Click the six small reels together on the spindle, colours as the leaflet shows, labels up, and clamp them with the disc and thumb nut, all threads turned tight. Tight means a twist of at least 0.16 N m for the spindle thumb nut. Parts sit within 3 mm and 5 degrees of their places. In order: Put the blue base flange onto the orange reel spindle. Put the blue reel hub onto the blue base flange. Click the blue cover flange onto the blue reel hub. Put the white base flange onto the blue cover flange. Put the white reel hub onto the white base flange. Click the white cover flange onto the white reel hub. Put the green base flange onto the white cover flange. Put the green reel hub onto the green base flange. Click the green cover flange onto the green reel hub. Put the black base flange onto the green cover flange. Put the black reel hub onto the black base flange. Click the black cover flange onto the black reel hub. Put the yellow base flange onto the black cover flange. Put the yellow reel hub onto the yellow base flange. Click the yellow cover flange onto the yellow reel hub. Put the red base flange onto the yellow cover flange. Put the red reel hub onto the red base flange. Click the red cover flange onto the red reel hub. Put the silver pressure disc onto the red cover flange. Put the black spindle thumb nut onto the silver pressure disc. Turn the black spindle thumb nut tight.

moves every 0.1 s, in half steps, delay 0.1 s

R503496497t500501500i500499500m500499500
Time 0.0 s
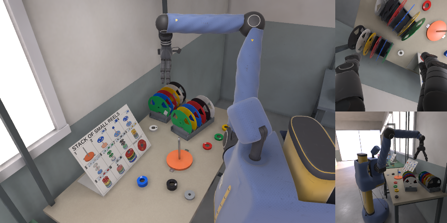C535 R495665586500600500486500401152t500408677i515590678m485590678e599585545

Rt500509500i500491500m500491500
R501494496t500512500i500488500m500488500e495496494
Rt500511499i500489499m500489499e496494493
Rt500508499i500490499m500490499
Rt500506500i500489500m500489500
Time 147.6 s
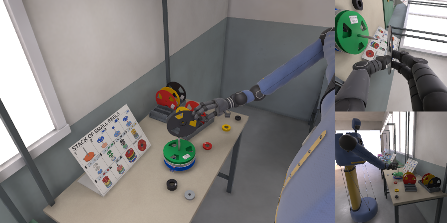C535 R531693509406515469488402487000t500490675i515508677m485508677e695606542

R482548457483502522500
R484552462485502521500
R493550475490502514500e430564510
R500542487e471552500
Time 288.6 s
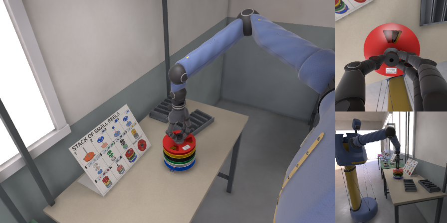C535 R507710494500600500589501546028t500474676i515525678m485523678e594581543

R499496502501596498500e507518506
R499498502500598500500
R502498501500598500500e507518504
R504496501501596498500
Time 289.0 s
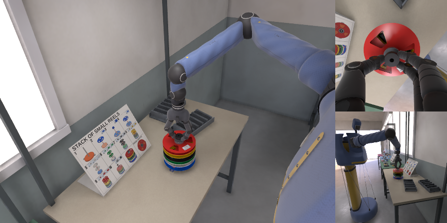C535 R507710494500600500599500486028t500474676i515525678m485523678e594585544

R504496501501596498500
R504498501500598500500e509520505
R504496501500598500500
R504496501501596498500
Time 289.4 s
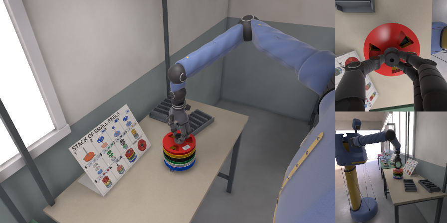C535 R507710494500600500565500424028t500474676i515525678m485523678e596589545

R504498499501598498500e505516504
R504498499501598498500
R504496499501598498500
R504496499501596498500e507516504
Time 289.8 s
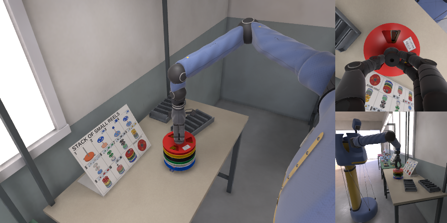C535 R507710495500600500491500400028t500475676i515526678m485524678e596592545

R505498497500596500500
R505496497500598500500e506516502
R505496497501598498500
R503498497501598498500
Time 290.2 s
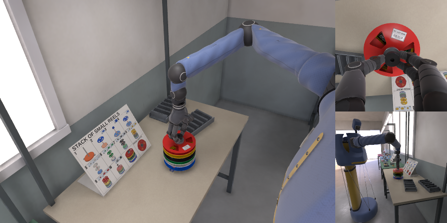C535 R508710495500600500428500431028t500475676i515526678m485524678e597595546

R503498497500598500500e508516502
R503496497500598500500
R501496496500598500500t500509497i500491497m500491497
R501498496500596500500t500503499i500496499m500497499e504516501
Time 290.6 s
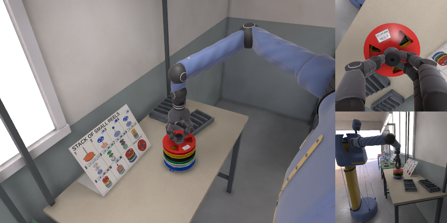C535 R508710494500600500400500495028t500475676i515526678m485524678e598598546

R501496496500596500500t500499500i500501500m500501500
R501496498500572500500t500498500i500502500m500502500
R501498498500536500500t500498500i500504500m500504500
Rt500497500i500504500m500504500
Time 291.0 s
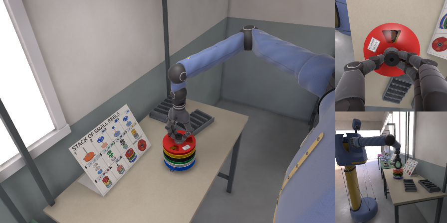C535 R508710494500600500414500551032t500472676i515528678m485525678e598601546

hold
Ri500501500m500502500
Rt500499500m500502500
R501496496500490500500t500499500i500499500
R501496496500456500500t500499500e500488500
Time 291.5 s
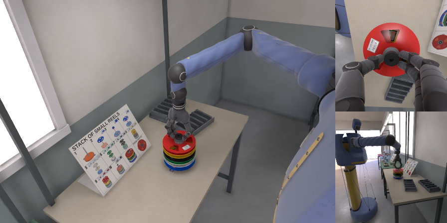C535 R508710494500600500415500553038t500469676i515531678m485529678e598601546

R501498498500420500500t500499500
R501498498500404500500
R501498498500402500500e500492500
R501496498502402501500
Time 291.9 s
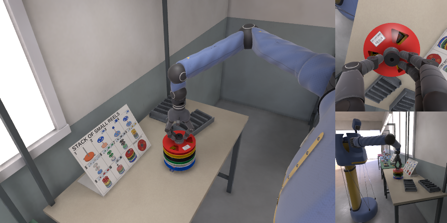C535 R508710494500600500400500507039t500468676i515530678m485530678e598599546

R501496498502404501500
R501496498500404500500e500486500
R501496498500402500500
R501498498500402500500
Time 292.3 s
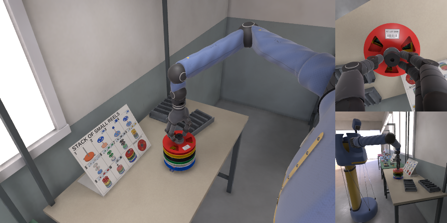C535 R508710495500600500420500440040t500468676i515530678m485530678e597596546

R499498498499402502500e499488498
R499496498501402502500
R499496496502402501500
R499496496500402500500e498488499
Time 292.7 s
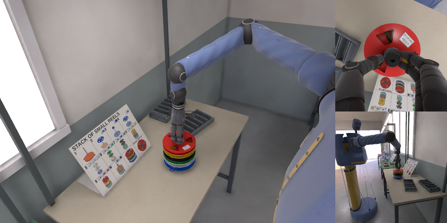C535 R508710495500600500471500404040t500468676i515530678m485530678e597593546

R499498498500402500500
R499498498502402501500
R501498496502402501500e500486500
R501496496500404500500
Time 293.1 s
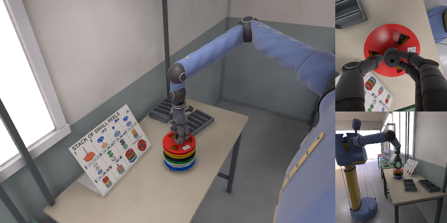C535 R507710495500600500550500413040t500468676i515530678m485530678e595590545

R499496496499404502500e501484498
R500498494499402502500
R502496494500402500500
R501496496502402501500e497484497
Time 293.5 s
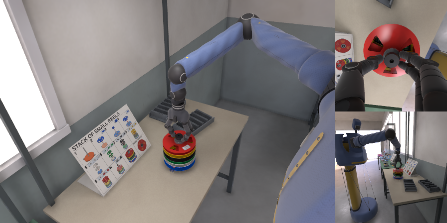C535 R507710494500600500594500467040t500468676i515530678m485530678e595586544

R501496496502404501500
R499496496500402500500
R499496496500402500500e497482497
R501498496499402502500
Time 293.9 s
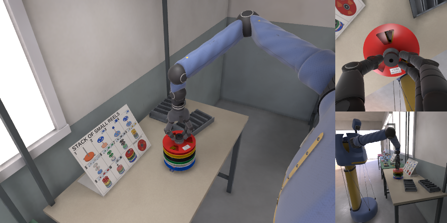C535 R507710494500600500593500537040t500468676i515530678m485530678e593583543

R504498495499402502500
R503498497500402500500e499486498
R501496498502404501500t500505500i500495500m500496500
R501496496502404501500
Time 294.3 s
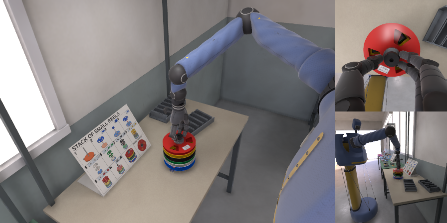C535 R507710494500600500553501585040t500468676i515530678m485530678e592579542

R501496496500414500500i500495500m500496500e499484498
R502496499500450500500t500499500i500495500m500496500
R501496498500484500500i500499500m500496500
R503498497500498500500t500502499i500499499m500501500
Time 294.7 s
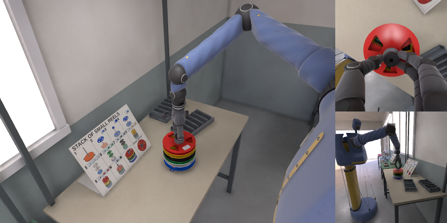C535 R507710494500600500490500599033t500471677i515526678m485526678e591575541

R501498496t500508498i500495498m500497499
R501498496500512500500t500513497i500491498m500494498
R499498496500548500500t500514496i500488497m500491497
R499498498500582500500t500509497i500491497m500494498e507520506
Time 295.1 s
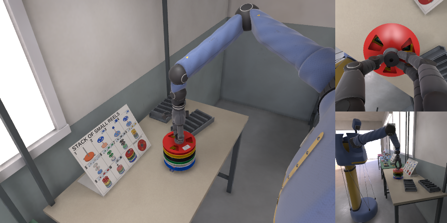C535 R508710494500600500492500600030t500473676i515525678m485524677e592575541

R499498498500596500500
R499498498500598500500t500510497i500490497m500494498
R499498498500598500500t500512496i500489497m500493498e507520506
R500496500500598500500t500513496i500488497m500492498
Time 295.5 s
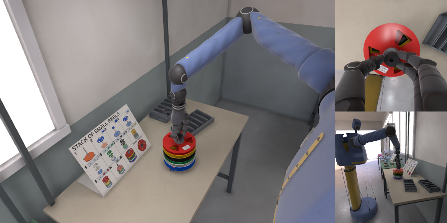C535 R507710494500600500553500585029t500473676i515525678m485523677e593579543

R500496500500598500500
R500498500500598500500m500493498
R500498500500598500500e503518503
R500498500501598498500
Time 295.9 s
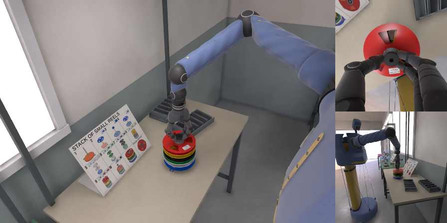C535 R507710494499600500596501529028t500473676i515525678m485523677e594584544

R500498500501598498500
R502498501500598500500
R502498501500598500500e507516504
R502498501500598500500
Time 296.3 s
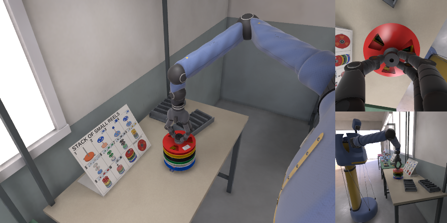C535 R507710494500600500591500458028t500473676i515525678m485523677e595587544

R502498501500598500500
R504498501500598500500
R504498499501598498500e505516504
R504498499501598498500
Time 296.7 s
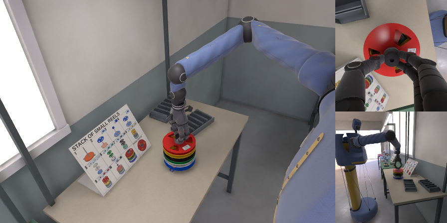C535 R507710494500600500549500413028t500474676i515526678m485524677e596591545

R504498499500598500500
R504498499500598500500e506516502
R505498497501598498500
R503498497501598498500
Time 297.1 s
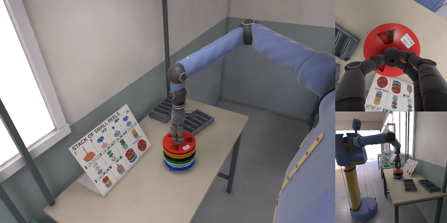C535 R507710495500600500470500404028t500474676i515526678m485524678e597594546

R503498497500598500500e509516505
R503498497500598500500
R503498497500598500500
R503498497501598498500e505518504
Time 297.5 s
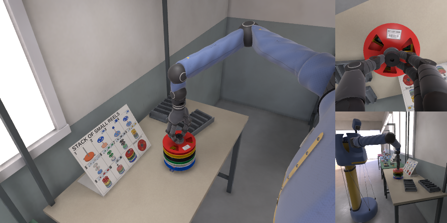C535 R508710495500600500415500448028t500474676i515526678m485524678e597597546

R503498497501598498500t500510496
R501498496501598498500t500505499i500494499m500496499
R501498496500598500500t500499500i500501500m500501500e505514504
R501498496500582500500t500499500i500502500m500502500
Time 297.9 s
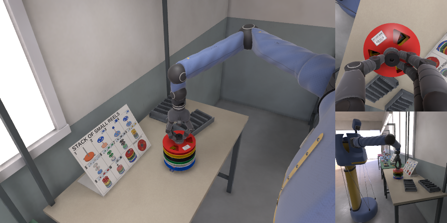C535 R508710494500600500401500517029t500473676i515526678m485524678e598600546

R503498497500546500500t500498500i500503500m500503500
R501498496t500497500i500504500m500504500
hold
hold
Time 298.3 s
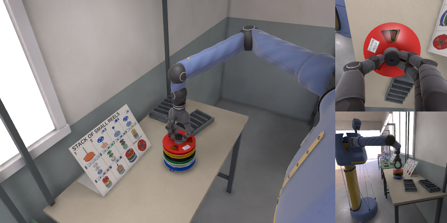C535 R508711494500600499415500553034t500471677i515529679m485526678e598601547

Rt500499500m500502500
R501496498500498500500
R501496498500468500500
R501496498500430500500i500500499e500492500
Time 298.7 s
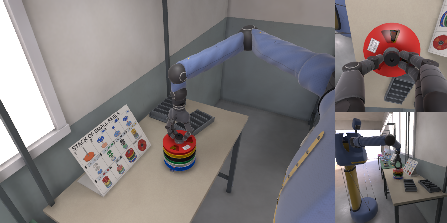C535 R508710494500600499414500550039t500469677i515531679m485530678e598601546

R501498498502408501500
R501496498502402501500e498486499
R501496498500402500500
R501498498500402500500
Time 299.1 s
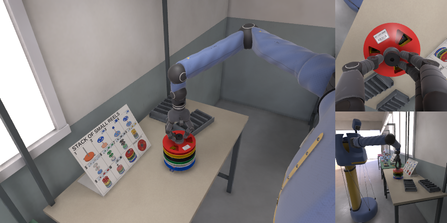C535 R508710494500600500401500486039t500469677i515531678m485530678e598599546

R501498498500404500500e498488499
R499496498502402501500
R499496498502402501500
R501500496500402500500e502490501
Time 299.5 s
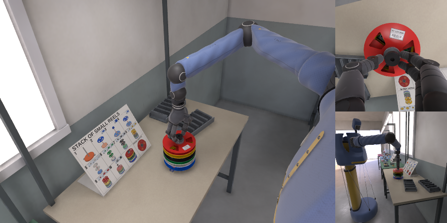C535 R508710495500600500435501424039t500469677i515531678m485530678e597596546

R499496498499402502500
R499496498500402500500e500486500
R499496498500404500500
R499496496502404501500e498486499
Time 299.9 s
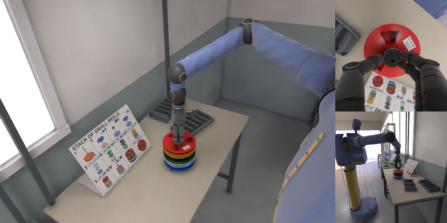C535 R508710495500600500492500400040t500469677i515531678m485530678e596593546

R499498496502402501500
R499496496500402500500e500484500
R501498496500402500500
R501496496499404502500
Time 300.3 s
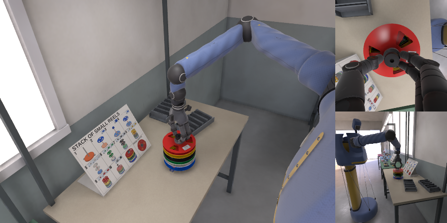C535 R507710495500600500566500425040t500469677i515531678m485530678e595589545

R499496496499404502500e499486498
R501498496502402501500
R499496496502402501500
R501496496500402500500e499486498
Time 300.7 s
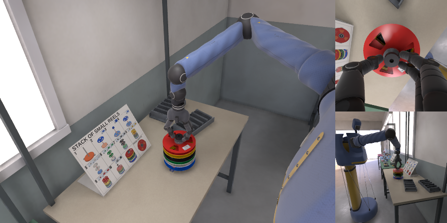C535 R507710494500600500599500487040t500469677i515531678m485530678e594586544

R501496496499402502500
R502498494499402502500e501484498
R502498494500402500500
R499496496502402501500
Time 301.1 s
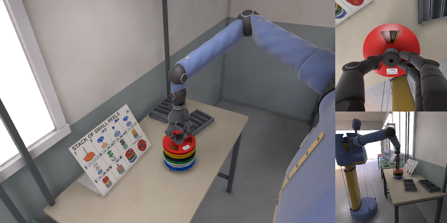C535 R507710494500600500583500555040t500469677i515531678m485530678e594582543

R501498496500402500500e499484498
R503496497500404500500t500505500i500495500m500496500
R503496497500404500500i500491500
R501498496499406502500t500505500i500496500m500496500e495484494
